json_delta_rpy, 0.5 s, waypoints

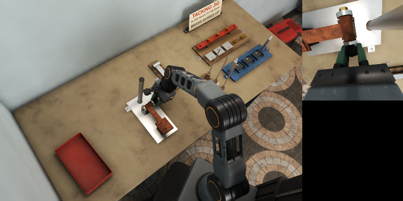R 458 -235 50, 19 29 -94, 90 -42 5, 25. Base. Camera 295 304 1088, 16 -45 -88, -88 -47 8

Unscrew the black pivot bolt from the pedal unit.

{"arm": {"position": {"x": 2.0, "y": 1.5, "z": -0.6}, "rotation": {"roll": -2.0, "pitch": -5.2, "yaw": 0.5}, "grip": 0.40}, "base": {"forward": 0.3, "left": 0.0, "turn_left": 0.1}}
